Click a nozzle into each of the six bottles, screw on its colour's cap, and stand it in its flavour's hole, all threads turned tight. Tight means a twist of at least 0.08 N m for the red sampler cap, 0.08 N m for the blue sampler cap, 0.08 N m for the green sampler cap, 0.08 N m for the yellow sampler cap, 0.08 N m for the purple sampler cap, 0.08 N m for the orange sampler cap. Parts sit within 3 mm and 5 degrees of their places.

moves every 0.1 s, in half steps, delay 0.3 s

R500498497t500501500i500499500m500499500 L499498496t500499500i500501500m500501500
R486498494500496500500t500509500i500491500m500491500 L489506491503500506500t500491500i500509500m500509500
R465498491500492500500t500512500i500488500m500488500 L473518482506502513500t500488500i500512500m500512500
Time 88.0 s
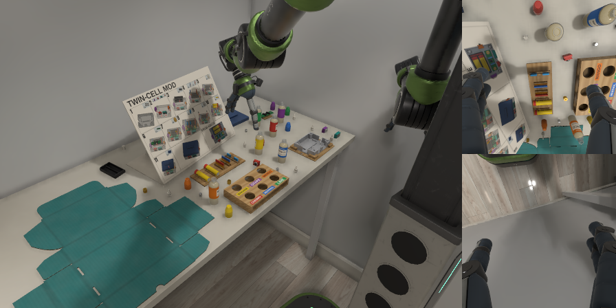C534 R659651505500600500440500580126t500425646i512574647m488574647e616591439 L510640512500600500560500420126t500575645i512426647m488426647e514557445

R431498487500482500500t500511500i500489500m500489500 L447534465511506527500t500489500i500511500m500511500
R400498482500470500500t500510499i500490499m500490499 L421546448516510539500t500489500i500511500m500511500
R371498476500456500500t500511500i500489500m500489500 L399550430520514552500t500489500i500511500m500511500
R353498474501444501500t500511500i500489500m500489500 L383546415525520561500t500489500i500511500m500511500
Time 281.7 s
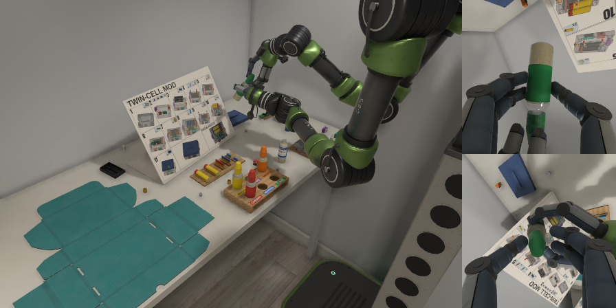C534 R518616544456588519543539419030t500476645i512523647m488523646e622617497 L512627546469518593411459479024t500521645i512479646m488480646e571621416

hold
hold
hold
hold
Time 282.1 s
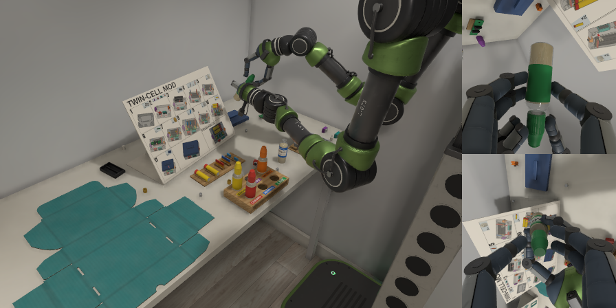C534 R518615544454587520573550453031t500476645i512523647m488523646e627618497 L512627546488527596412453502024t500521645i512479646m488481646e571621414

R497500497500502500500t500504500i500496500m500497500
R496500496497504500500t500510500i500495500m500490500
Rt500505500i500495500
R499498496497504500500t500505500i500495500m500496500
R500498497499504501500t500501500i500495500
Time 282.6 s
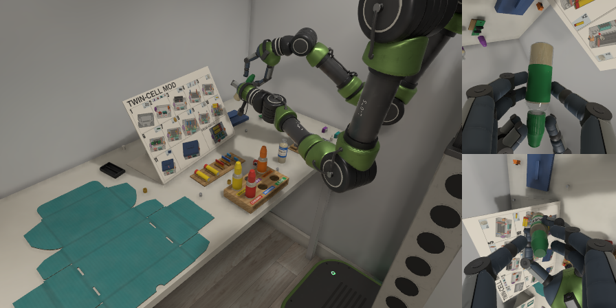C534 R518615544454586520573550454029t500476645i512523647m488523646e627618497 L512627546489527596412453503024t500521645i512479646m488481646e571621414

R501498499497508503500t500503499i500498499m500498499 L503498500500498500500
R501498499487524506500t500507497i500496498m500493498 L504500499506486497500
R501500499475546511500t500509496i500495497m500491497 L504500499513472494500
R503500500458578516500i500495498 L507502499523456490500
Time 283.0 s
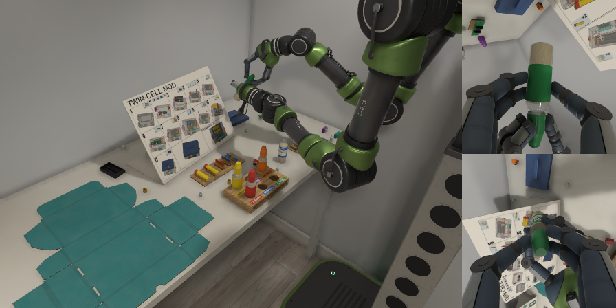C534 R517615544454587520572549452017t500482646i512517647m488517647e626618497 L512627546489527596412453503024t500521645i512479646m488481646e571621414

R504500502444606524500t500510496i500494498m500490497 L507500499532442487500
R504498502435626529500t500512496i500492498m500488496 L508500500538434485500
R504498502432636532500t500514494i500491497m500487495 L508500500539430484500
R504496502430642533500t500516493i500490496m500486494 L508500503539428484500
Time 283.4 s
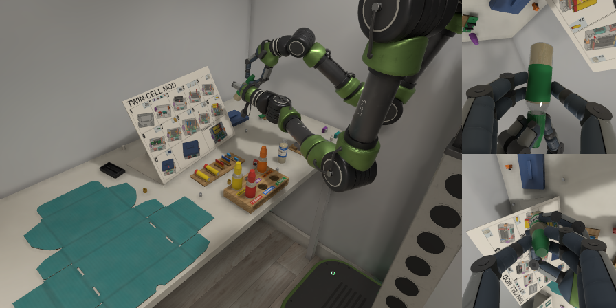C534 R517616544454587520560546434014t500484644i512515645m488515646e625618497 L512627546479523595411455491024t500521645i512479646m488481646e571621414

R504496502432638532500t500518492i500488495m500484493 L508500503538428485500
R504496502441620527500m500483493 L510498502532438487500
R506496500454594520500i500488495 L508498500525450489500
R506498500470560511500 L507498499515468492500
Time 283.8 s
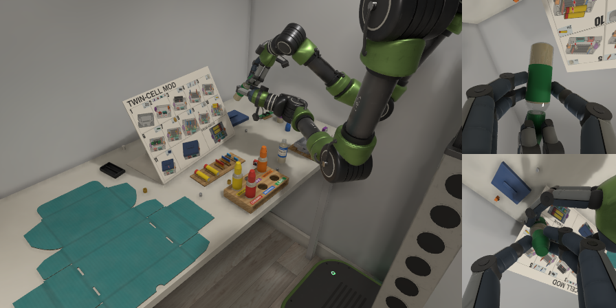C534 R518616544454587519496520402013t500485644i512514646m488515646e615614497 L512627546448507585418468453024t500521645i512479646m488481646e571620422

R504498499
R503498497493514501500
hold
R501498499
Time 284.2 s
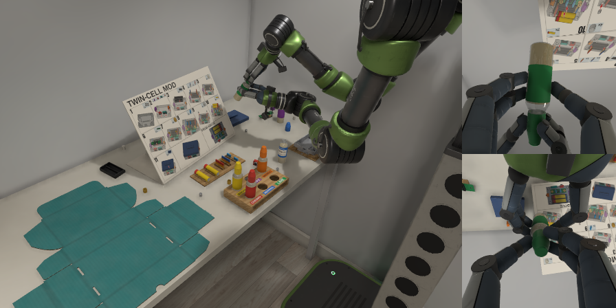C534 R518616544454586520444489418012t500485644i512514645m488515646e606610500 L512627546426500567434482427024t500521645i512479646m488481646e572617436

hold
Rt500513494i500491497m500487495
R503498500501498499500t500505498i500497499m500495498
R501498499504492499500t500499500i500501500m500501500 L500498497500502500500
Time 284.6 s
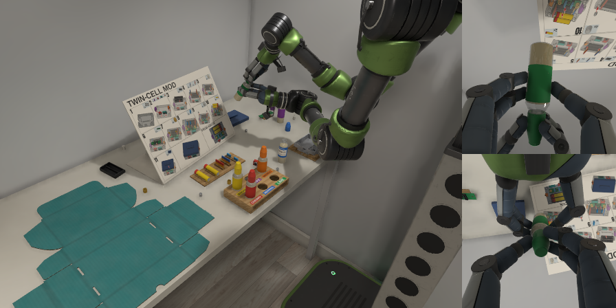C534 R518616544454587520439486422012t500485644i512514645m488515646e605609500 L513627546424500565436483425024t500521645i512479646m488481646e572616438

R501498499514474495500t500498500i500502500m500502500 L500498497494512503500
R500498497527450489500t500497500i500503500m500503500 L499498496487526506500
R500498497545418481500t500496500i500503500m500504500 L497496494478544512500
R499496496558390475500t500494500i500506500m500507500 L496496493471558513500
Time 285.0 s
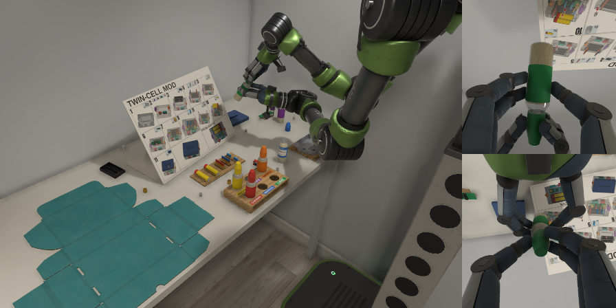C534 R518616544455587520440487421014t500484644i512515646m488516646e605609500 L512627546424500565436483425024t500521645i512479646m488480646e572616438

R500496494567372469500t500495501m500505501 L496494493467566517500
R502496496571364468500t500496501i500504501m500503500 L496494493464570517500
R503496497574362468500m500501500 L496496496462572518500
R501496499572366473500 L496496496464570517500
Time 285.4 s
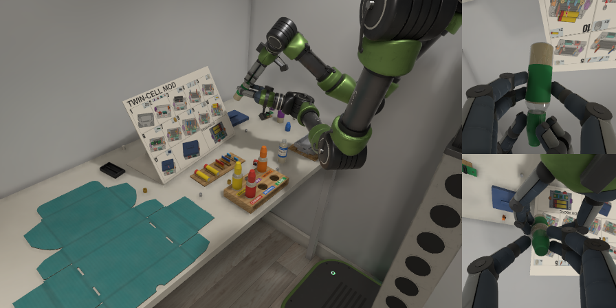C534 R518616544454587520471507405023t500480644i512519646m488520646e611612498 L512627546437504577425474440024t500521645i512479646m488481646e571619428

R500496500563384478500 L499496496468562515500
R500494500550410484500 L499494496477548513500
R500494500533442492500 L502494496487532509500
hold
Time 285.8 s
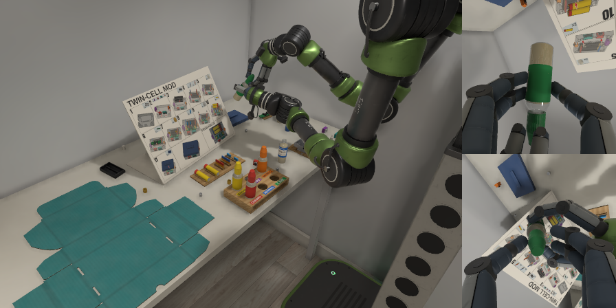C534 R518616543456588519544539419030t500476645i512523647m488523646e622617497 L512627546468517593412459477024t500521645i512479646m488481646e571621416

R501498499 Lt500482494m500516495
L501496499
L501496499500500500500
hold
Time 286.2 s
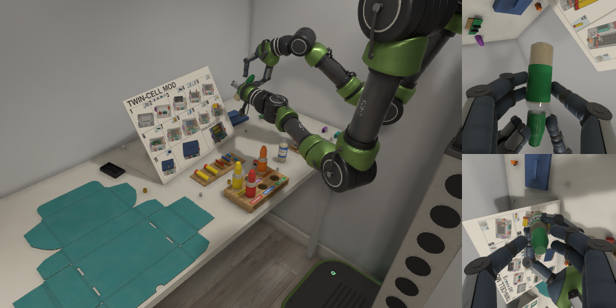C534 R517615543454587520573549452030t500476645i512523647m488523646e626618497 L512627546487526596412453501024t500521645i512479646m488481646e571621414

hold
hold
R500498500500502500500t500504500i500495500m500496500
R497498500t500505500m500490500
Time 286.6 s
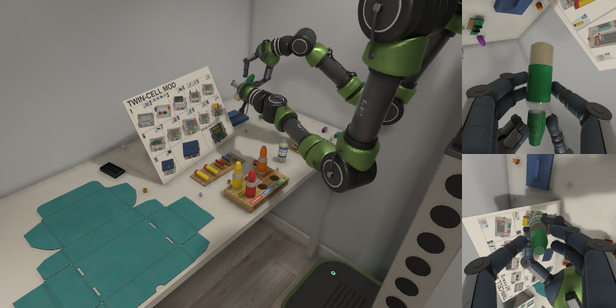C534 R518616543454586520574550454030t500476645i512523647m488523646e627618497 L512627546488526596412453502024t500522645i512479646m488481646e571621414

R497498500497504500500i500495500m500495500
R499498499497504500500t500505500i500494500m500495500
R501498499497506500500t500505500i500495500m500496500
R501498499497508503500t500501500i500499500m500499500 L501500499501498499500
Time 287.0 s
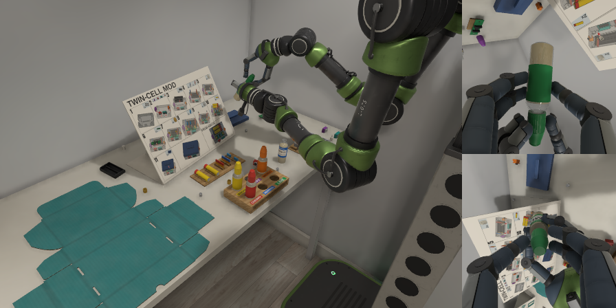C534 R517616544454587520573550454022t500479645i512520647m488518647e627618497 L512627546488526596412453502024t500522645i512479646m488481646e571621414

R501498499488524505500t500507497i500494497m500494498 L504500499507486496500
R503500500475546511500t500513494i500489495m500490496 L504502499515470492500
R503500500459578518500t500518492i500486494m500486494 L507502499526450487500
R504498502445606526500 L508502500535434485500
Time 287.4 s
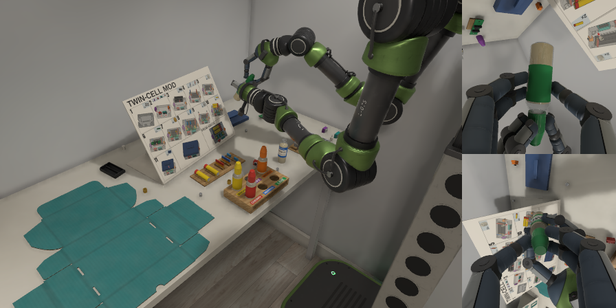C534 R517616544454587520571549450017t500482646i512517647m488515647e626618497 L512627546487526596412453501024t500522645i512479646m488481646e571621414

R504496502435626529500t500518492i500485494m500487495 L510500502542424484500
R506496503430636533500 L510500502543418482500
R506496503429642532500t500518492 L508500503543416482500
R507498502430640530500 L508500503543418482500
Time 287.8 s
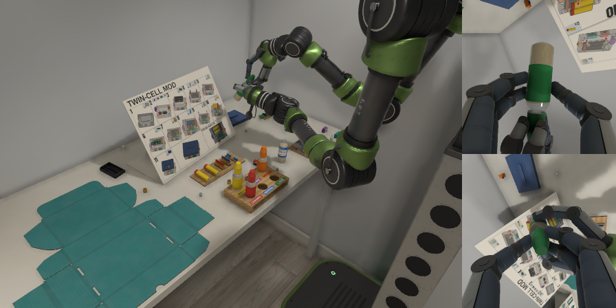C534 R517616544455587519541539418012t500485644i512515646m488513646e623617497 L512627546465515592412460473024t500521645i512479646m488481646e571621415

R507496502441620527500 L510500502536430483500
R507496502454594520500 L508498500529444487500
R506496500471560513500 L506498500517464492500
L503498497509480495500
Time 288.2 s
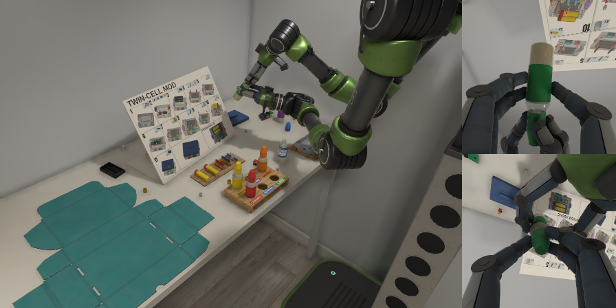C534 R517616544454587519469505405012t500485644i512515646m488513646e612613498 L512627546430501571430479431024t500521645i512479646m488481646e571618430

Ri500484494m500486494 Lt500480492i500515495m500515494
R503498500497506500500
R503498500
hold
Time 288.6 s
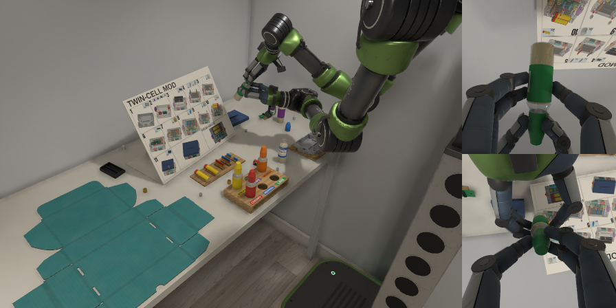C534 R518616544454586520440487421012t500485644i512515646m488514646e605609500 L513627546418498557444489418024t500523646i512481645m488482646e572614444

hold
R501498501501498499500t500513495i500488496m500488496
R500498500506492497500t500504499i500496499m500496499
R501498499522462491500t500499500i500501500m500501500
R500498497539426484500t500498500i500502500m500502500
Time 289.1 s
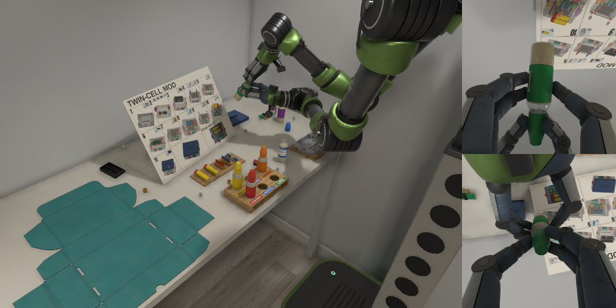C534 R518616544454587520439486422012t500485644i512515646m488514646e605609500 L513627546417498556444489418024t500522646i512480645m488482646e572614444

R502498496554396476500t500497500i500503500m500502500
R502496496559388473500t500496500i500504500m500503500
R503496497548414481500t500494501i500505500m500508500
R503496497530448489500t500495501i500505500
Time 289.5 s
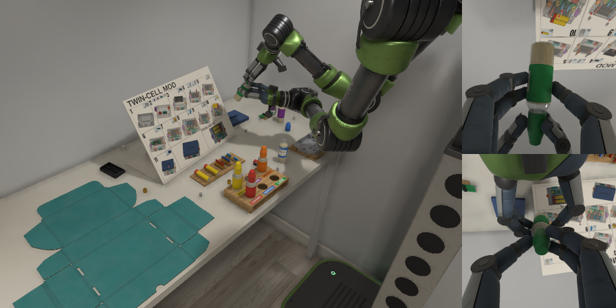C534 R518616544455587520451495413016t500484644i512517647m488516647e607610499 L512627546417498556445489417024t500522645i512480645m488482646e572614444

Rt500496501i500503500m500505500
Ri500501500
Rt500498500
hold
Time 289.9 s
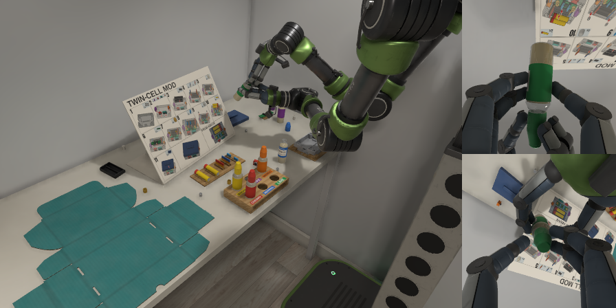C534 R518616544455587520499522403027t500478645i512523647m488522647e616614497 L513627546417498556445490417024t500522645i512480645m488482646e572614444

Rt500505500i500495500m500496500
R502500496499502501500t500505500i500494500m500490500
R500504494t500505500m500495500
R500504494499504501500t500505500i500494500m500495500
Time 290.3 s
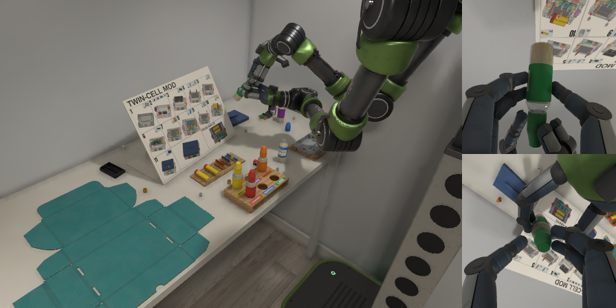C534 R518616544455587521503525403031t500476645i512524647m488524647e616615497 L512627546417498556445490417024t500522645i512480645m488482646e572614444

R502502496499504501500t500505500i500494500m500496500
R502500496499506501500t500505498i500495498m500495498
R501498499494510503500t500511495i500491496m500490496
R500498500480536507500t500516492i500487494m500487494
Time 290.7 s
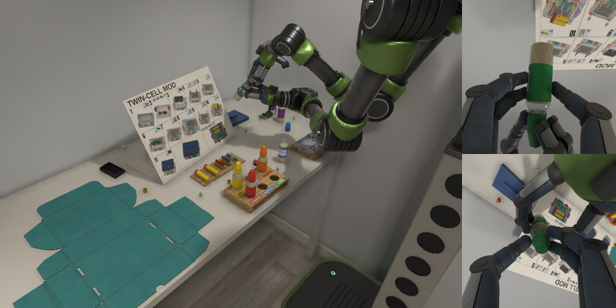C534 R518616544455587520502524403018t500482646i512517647m488517647e617615497 L512627546417498556445490417024t500522645i512480645m488482646e572614444

R500496503464568517500t500513495i500489496m500490497
R501496504448598523500t500512495
R501496504442610525500t500514494i500487495m500489496
R501496504455588519500t500516493m500485494
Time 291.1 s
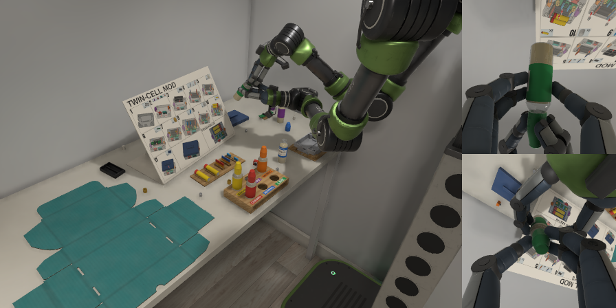C534 R518617544455587520492518402012t500485644i512516646m488514645e616614497 L513627546417498556445490417024t500522645i512480645m488482645e572614444

Rt500518492i500488495m500482492
R501496501488526505500i500490496m500480492
hold
R503496500m500479491 Lt500480492i500515496
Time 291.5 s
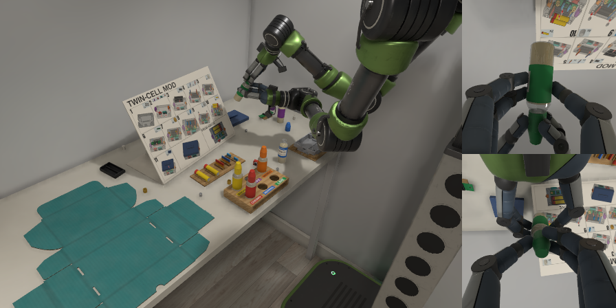C534 R518617544454587520445490417012t500486644i512512645m488517647e607610499 L512627546417499556444489418024t500522645i512480645m488481646e572614444

hold
Lt500484495i500511498m500511496
Lt500495499i500504500m500504499
R500498500500502500500 L502500496500498503500t500501500i500499500m500499500
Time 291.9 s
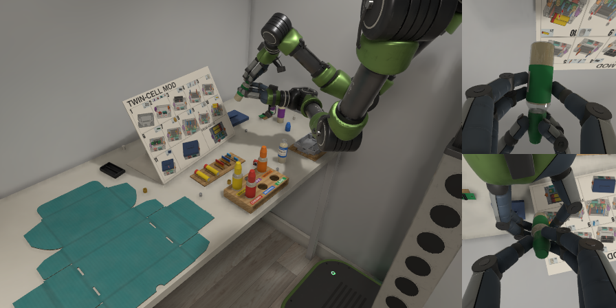C534 R518616544454587520439486422011t500486644i512511645m488517647e605609500 L512627546417499556444489418024t500522645i512480645m488481646e572614444

R500498500499504501500 L502500496497498503500t500502500i500498500m500498500
R501498499 Lt500503499i500498499m500497499
Lt500504500i500497500m500497500
R503498497500500500500 L504498496t500510500i500490500m500488500
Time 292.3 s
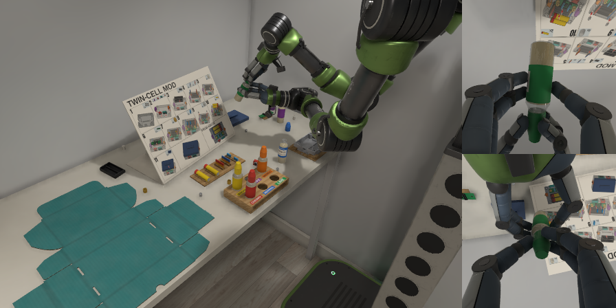C534 R518616544454587520439486422011t500486644i512512645m488517647e605609500 L512627546417498556445489417028t500523646i512478646m488479647e572614444

Ri500492497 L519498488i500488501
R503498497501498499500 L532500476m500492500
R502496496501496499500 L539510457496498498500i500498501
R503494492502492496500 L530522438490494495500
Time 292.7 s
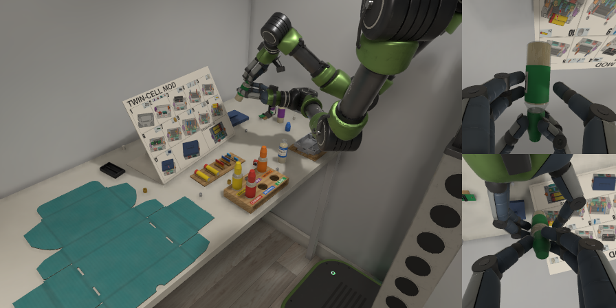C534 R518616545454587520438485423011t500486644i512511645m488517647e605609500 L513627546417498555445488417041t500530645i512471646m488472647e572614445

R504492486503486494500m500478490 L501540424481486488500
R504490480503482492500 L467556416474482483500
R504490475505478490500 L435562413471478477500
R504492469506474489500 L414558416472480474500
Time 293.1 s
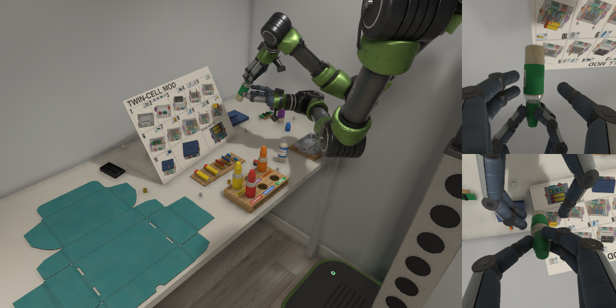C534 R518616544455587519440486421011t500486644i512511645m488517647e605609500 L517629539416501554446486417050t500534645i512466647m488467646e574616440

R509496462505474490500 L396540421478482479500
R514502455503472489500 L388522426485486487500
R519508453501474489500t500516493i500493498 L382506426492488494500
R521510451501474489500 L381496425494490497500
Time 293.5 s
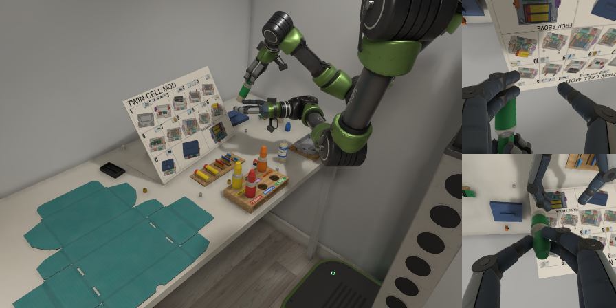C534 R519615540457589516449491414011t500486644i512511645m488517647e605609499 L508639527412518544453480414050t500534645i512467647m488467646e572618433

R524512452499474490500 L382492420496490501500
R525514453499474487500 L384488416496490501500
R526512455499474487500 L391488410497490503500
R529512455499474487500 L396482406497488503500
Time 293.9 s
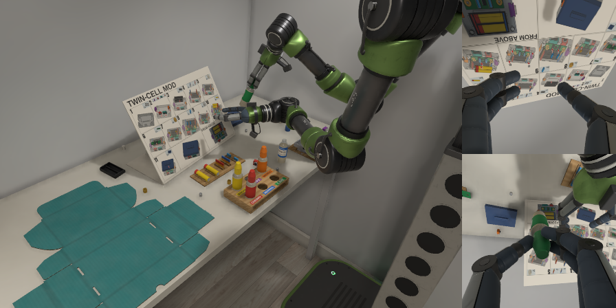C534 R521616533461591511461495408011t500486644i512511645m488517647e607611497 L490640515410525537458477412050t500534645i512467647m488467646e569619428

R536514451499470484500 L400468407503486506500
R542516446500464482500m500477490 L402454416508486509500
R544526433500452476500 L407442427514488512500
R542536419499438472500 L414438440516490512500
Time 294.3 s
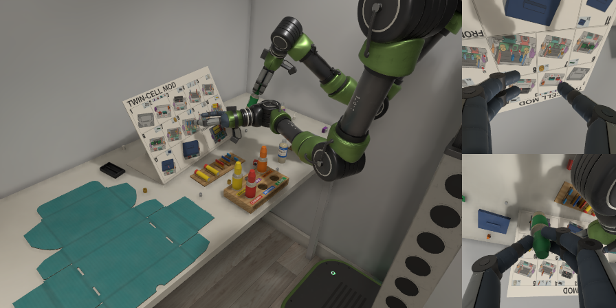C534 R525619526466594506474497404011t500486644i512511645m488517647e611613495 L472639502408524532462475411050t500534645i512467647m488467646e567620423

R533544405500422470500 L423442451516492512500
R525546396501410472500 L433452458514494512500
R518546392504402475500 L437460460511494512500
R517544390507398478500 L441464459511494512500
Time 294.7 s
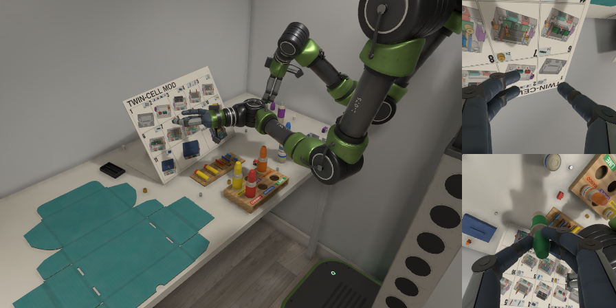C534 R531623516477597498499498400011t500486644i512511645m488517647e616615492 L458630491405518528469479407050t500534645i512467647m488467646e565620421

R518544392508398482500i500494498m500476489 L441466456511494512500
R519544396509398483500 L443464452512494511500
R520542393509398489500 L442462447511494512500
R517542393509400492500 L441462443511494512500
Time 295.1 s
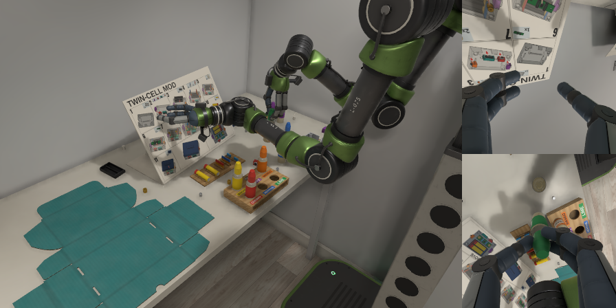C534 R535630499494600494548497412011t500486644i512511645m488517647e621617489 L447624484404510525473483405050t500534645i512467647m488467646e563620421

R511538390506410500500 L442462445509498510500
R505534398504426504500 L446466449509500510500
R503534422501448507500 L461472463
R501536450500470506500 L477482478
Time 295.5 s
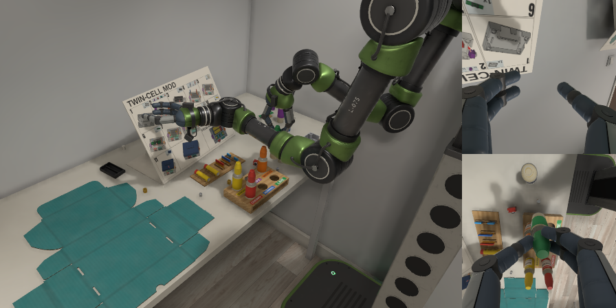C534 R537637483503600498586496449011t500486644i512512645m488517647e627618486 L438619477403503523477488404050t500534645i512467647m488467646e560619422

R503528476498486504500
L499494499500500503500
L501496499
hold
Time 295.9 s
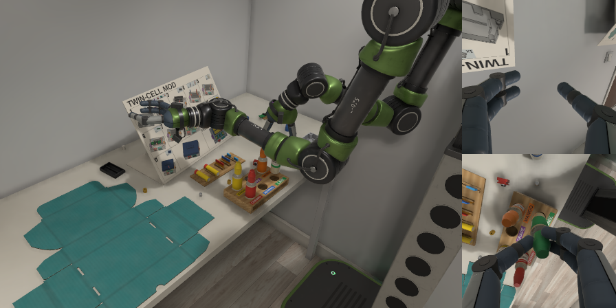C534 R537643471501600501597499475011t500486644i512512646m488517647e631619485 L431615471403499523477490403050t500534645i512467647m488467646e558619421

hold
hold
hold
Ri500494498m500476488
R501498501 L504498502
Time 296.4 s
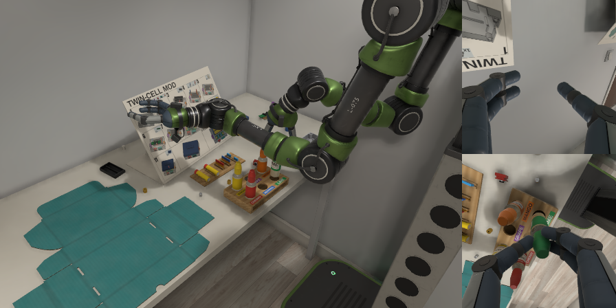C534 R537644471500600500597500477011t500486644i512512646m488517647e633620485 L431614471403498523477490403050t500534645i512467647m488467646e557619421

L507498502
hold
hold
L503496500
hold
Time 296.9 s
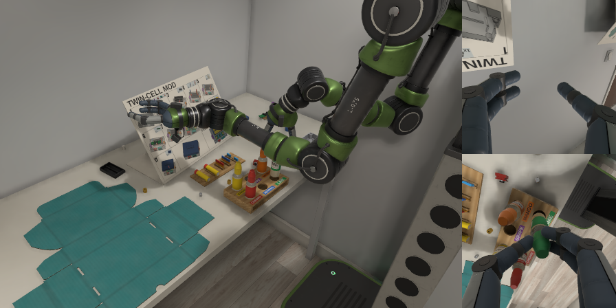C534 R537644471500600500597500476011t500486644i512512646m488517647e633620485 L431615471403498523477490403050t500534645i512467647m488467646e557619421

hold
R503502503499500499500
R503506506496500496500
R503512506
R501516504
R503516503
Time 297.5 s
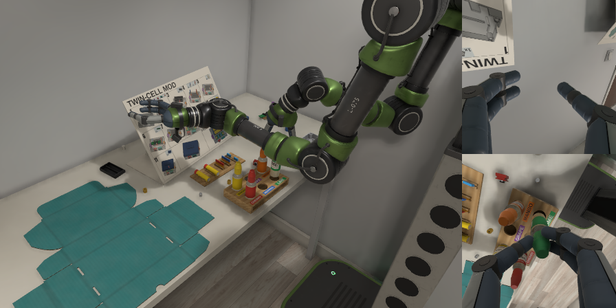C534 R537644471500600500597500476011t500486644i512512646m488517647e633620485 L431614471403498523477490403050t500534645i512467647m488467646e557619421

R503516500t500515493i500495498m500475487
R503516500
R503518500
R503520500
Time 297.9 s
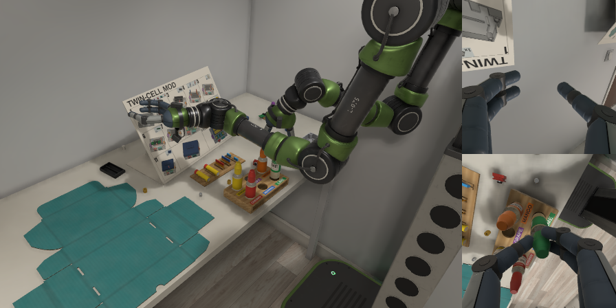C534 R537647472502600498597497476011t500486644i512512646m488517647e633620485 L431614471403498523477490403050t500534645i512467647m488467646e557619421

R503524500
R503524500
R503522500
R503518500499500501500
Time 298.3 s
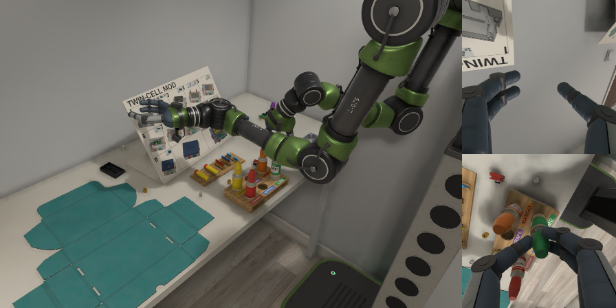C534 R537650472502600498597497477011t500485644i512511645m488516646e633620485 L431614471403498523477490403050t500534645i512467647m488467646e557619421

R503512500
hold
hold
hold
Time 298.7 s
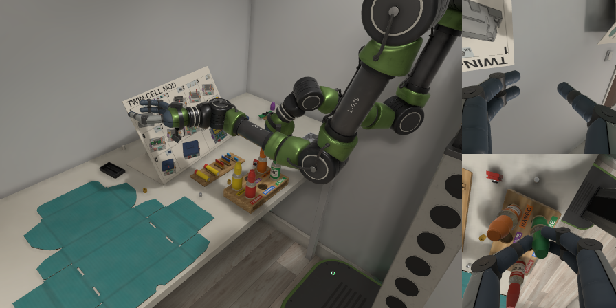C534 R537653472502600498597497477011t500485644i512511645m488516646e635620486 L431614471403498523477490403050t500534645i512467647m488467646e557619421

R503502500t500512495i500497499m500481491
R503502500500502500500t500504499i500499500m500493498
R503502500500504500500t500499500i500501500m500501500
R503500500t500498500i500502500m500502500 L504498502500502500500
R503490500t500497500i500504500m500503500 L511500506496516496500
R501476499500498500500t500496500i500505500m500503500 L522504512493532493500
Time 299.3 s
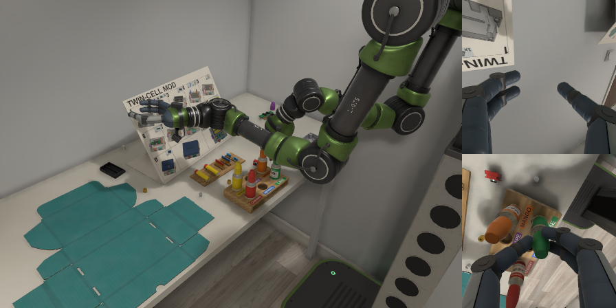C534 R537654472502600497597498476013t500485644i512511645m488517646e635620486 L431614471403498523477490403050t500534645i512467647m488467646e557619421

R501454499500496500500t500494501i500509501m500504500 L547510531488550487500
R504438499t500496501 L572514550485562487500
R508432506500500500500t500497501m500501500 L598518573484566485500
R515434519500506500500 L613522586485566487500
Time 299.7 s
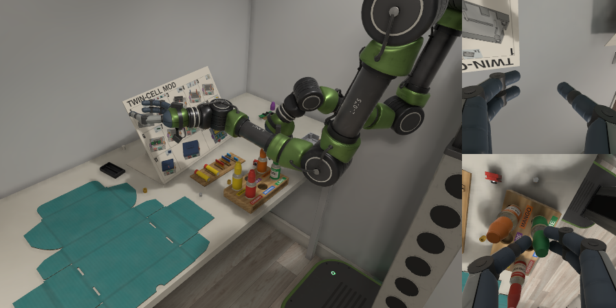C534 R537652472502600497597497475020t500481644i512516645m488520646e635620486 L433615472405501532468488406050t500534645i512467647m488467646e559619419

R529440547500516500500 L621526595485564487500
R544444576500526500500 L622528600486560488500
R560452602500540500500 L624528601486556488500
R570458620501550499500 L624528601488554489500
